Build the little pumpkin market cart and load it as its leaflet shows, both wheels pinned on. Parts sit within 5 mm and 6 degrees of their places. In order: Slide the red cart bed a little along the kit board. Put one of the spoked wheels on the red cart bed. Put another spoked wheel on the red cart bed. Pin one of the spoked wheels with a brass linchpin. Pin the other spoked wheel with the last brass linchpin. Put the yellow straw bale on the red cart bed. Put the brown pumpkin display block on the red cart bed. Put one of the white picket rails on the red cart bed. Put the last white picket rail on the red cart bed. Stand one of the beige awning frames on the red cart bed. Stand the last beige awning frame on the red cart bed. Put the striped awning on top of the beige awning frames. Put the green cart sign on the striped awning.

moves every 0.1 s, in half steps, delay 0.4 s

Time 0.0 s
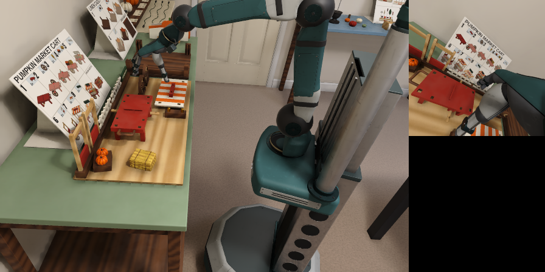C540 R460619474500600501405500531096t515488623i521606624m504606625e570547441

hold
R500496500
R500488500e500488500
R500474500e500474500
R500462500e500460500
R500454500e500456500
R500446500e502454499
R500448500e502456499
R500452500e502456499
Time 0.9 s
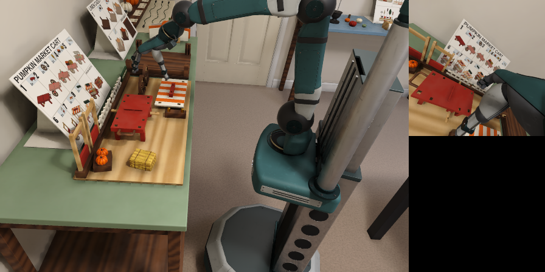C540 R460615474500600501405500531096t515488623i521606624m504606625e570544441

R500456500e500456500
R500456500e500456500
R501456502e500456500
R500456500e500456500
R500456500e500456500
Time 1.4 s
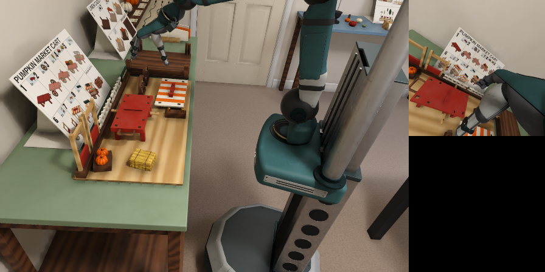C540 R460603474500600501405500531096t515488623i521606624m504606625e571533441

R500458500e500456500
R500458500e500456500
R500458500e500456500
R500458500e498456501
R500458500e498456501
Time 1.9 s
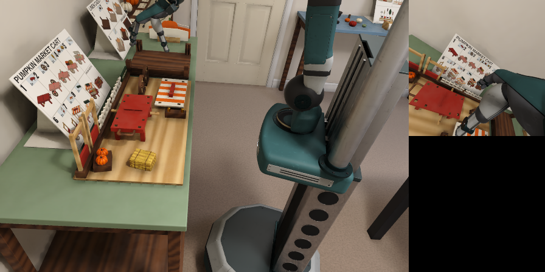C540 R460591474500600501405500531096t515488623i521606624m504606625e571522441

R500462500e498456501
R500472500e497462500
R500486500e498478501
hold
hold
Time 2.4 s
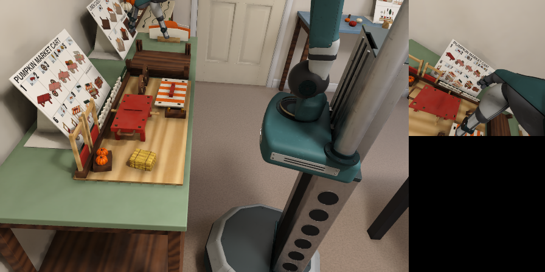C540 R460580474500600501405500531096t515488623i521606624m504606625e571510441

hold
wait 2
B500500502
B500500506
B501500513
B502500520
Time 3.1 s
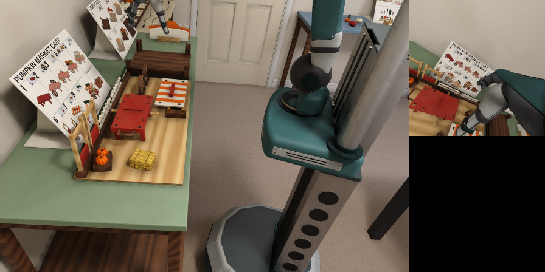C540 R460578474500600501405500531096t515488623i521606624m504606625e570505441

B502500527
B502500532
B502500538
R500500500 B503500544
R499500498 B504500549
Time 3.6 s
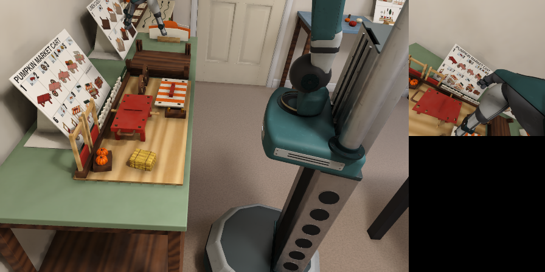C540 R458578469500600501404500527096t515488623i521606624m504606625e570505440

B504500554
B504500559
B504500564
B505500569
B505500573
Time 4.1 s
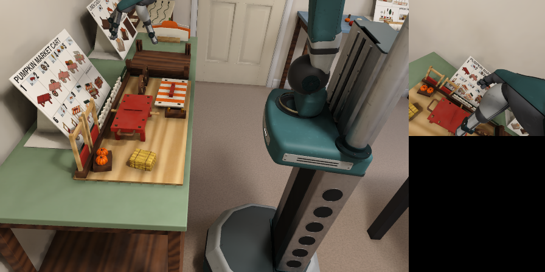C540 R453578448500600501401500512096t515488623i521606624m504606625e568505437

B506500576
R502500499 B506500580
B506500583
B506500585
B506500587
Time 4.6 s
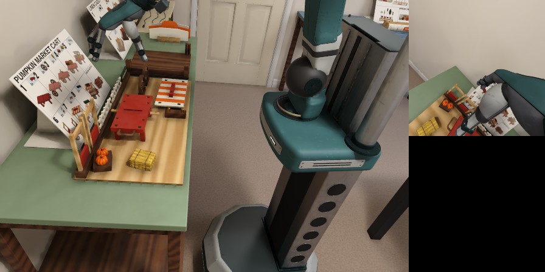C540 R451578414500600501401500488096t515488623i521606624m504606625e565505431

B506501589
B506501590
R502500499 B507501590
B507501590
B507501591
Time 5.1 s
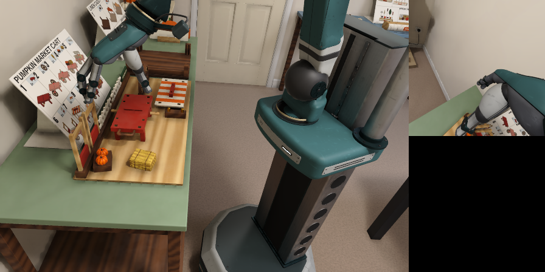C540 R460578372500600501409500459096t515488623i521606624m504606625e564505423

B506501590
B506501588
B506501587
B506501585
B506501582
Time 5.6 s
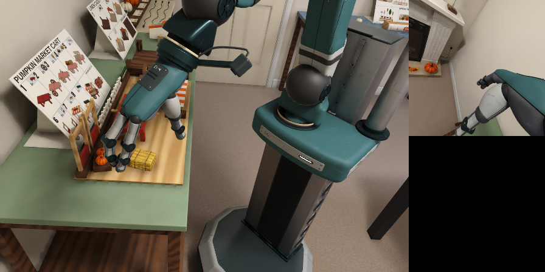C540 R483578333500600501427500432096t515488623i521606624m504606625e566505414

B506501579
B505501575
B505501572
B504501568
B504500564
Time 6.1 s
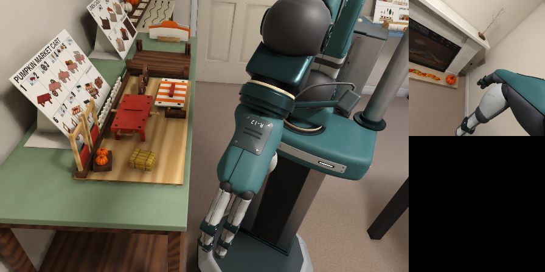C540 R516578304499600500451500413096t515488623i521606624m504606625e570505406

B504500559
R500498500 B504500554
R499500498 B503500548
B503500544
R498500501 B503500538
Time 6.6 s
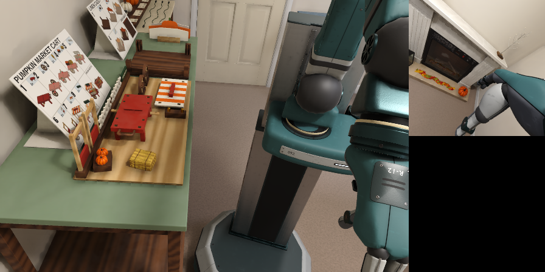C540 R548578289499600500474500404096t515488623i521606624m504606625e575505401

B502500531
B501500525
B501500519
B501500513
R499500498 B501500506
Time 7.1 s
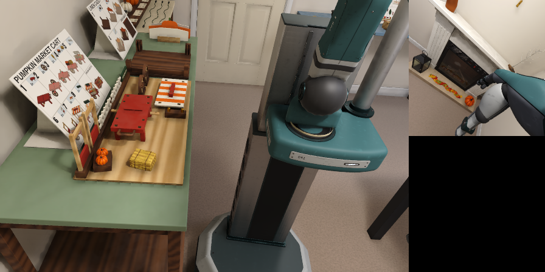C540 R569578284499600500489500401096t515488623i521606624m504606625e579505399

B497500502
B489500500
B478500500
B467500500
B457500501
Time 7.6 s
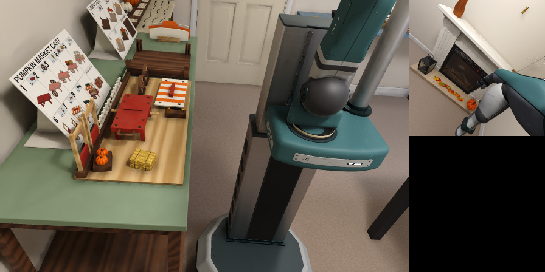C540 R576578283499600500494500400096t515488623i521606624m504606625e580505398

B449500501
B442500501
B436500500
B432500500
B429500500
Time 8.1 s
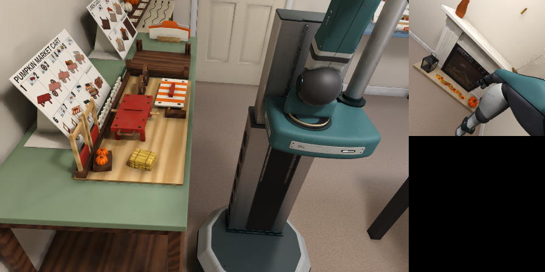C540 R577578298499600500494500400096t515488623i521606624m504606625e581505410

B428500500
B429500500
B432500500
B435500500
B441500500
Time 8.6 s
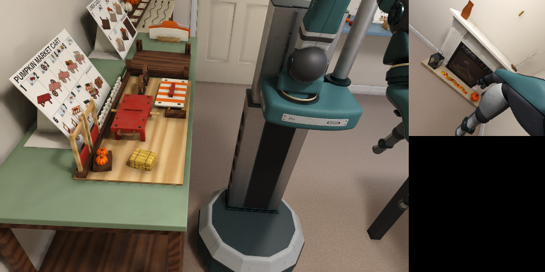C540 R578578332499600500494500400096t515488623i521606624m504606625e583505443

B448500500
B457500500
B467500500
B477500500
B488500500
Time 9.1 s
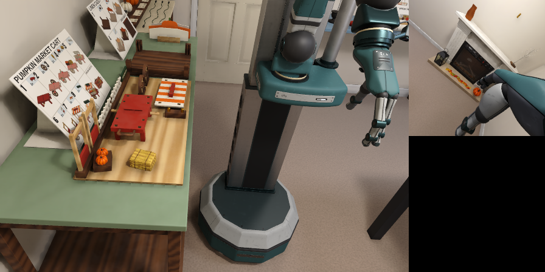C540 R580577366499600500494500400096t515488623i521606624m504606625e584505478

hold
hold
hold
hold
hold
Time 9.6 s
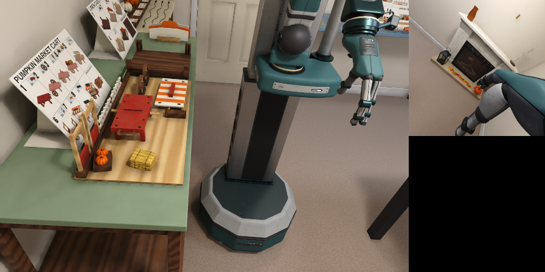C540 R581577379499600500494500400096t515488623i521606624m504606625e585505493

hold
R470510502502508499500
R437520507502516499500
R410530510500524497500
R397534510500526497500
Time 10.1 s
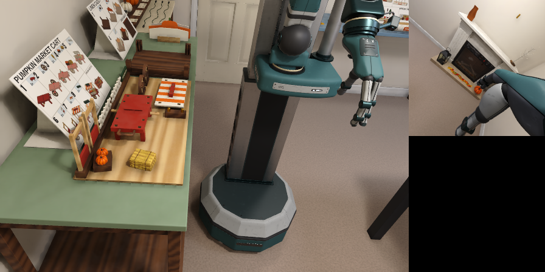C540 R581578378499600500494500400096t515488623i521606624m504606625e585505493

R390536511503528497500
R387536514503528497500
R384536516500530497500
R384536519500530497500
R385536523500528497500
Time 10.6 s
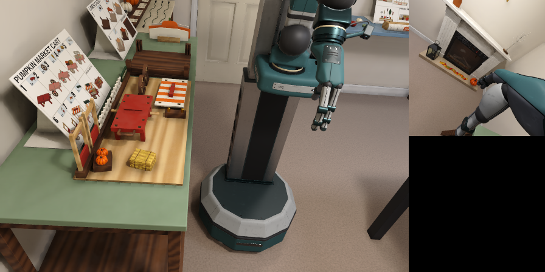C540 R563584380501600501477501403096t515488623i521606624m504606625e583505492

R385536526500528497500
R387536532500528497500
R388536536500528497500
R389536544500528497500
R392536549500528497500
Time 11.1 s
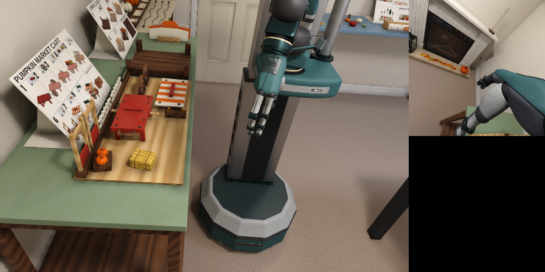C540 R535593384505600501453504412096t515488623i521606624m504606625e578507486

R394534555500528497500
R397534558500528497500
R401534563500528497500
R402534567500528497500
R405534570499528498500
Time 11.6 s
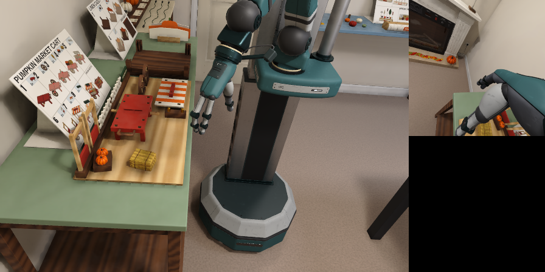C540 R509603394509600500432506426096t515488623i521606624m504606625e569509482

R409534575499526498500
R410534579500526497500
R414534584500526497500
R418534585499528498500
R423532588499528498500
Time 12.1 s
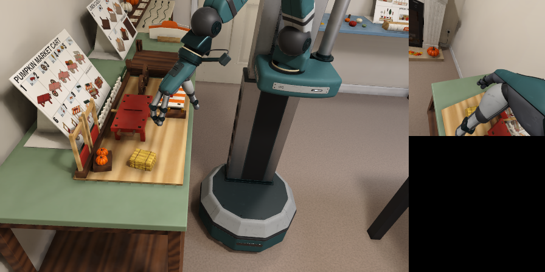C540 R485611410512599497417508445096t515488623i521606624m504606625e560512480

R427534593499526498500
R428534594499526498500
R434534598499526498500
R437532601500526497500
R439532601499526498500
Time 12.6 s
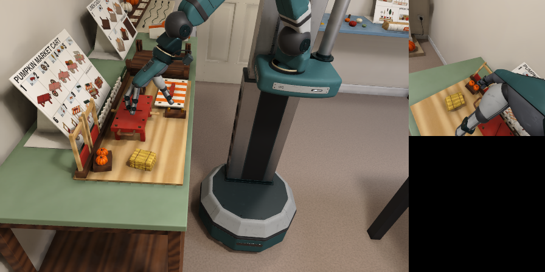C540 R465620430514599493406511467096t515488623i521606624m504606625e549516483

R439534601499526498500
R444540597499524498500
R450546586499522498500
R468558557499514498500
R485562529500506500500
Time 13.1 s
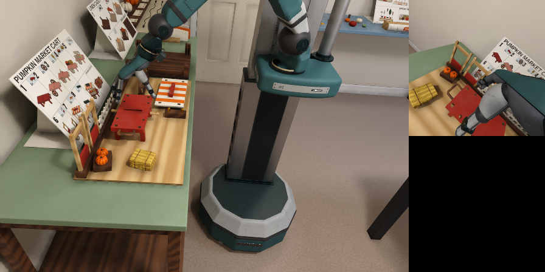C540 R449629454514598488401513490096t515488623i521606624m504606625e538521488

R498544510
R501520504
hold
hold
hold
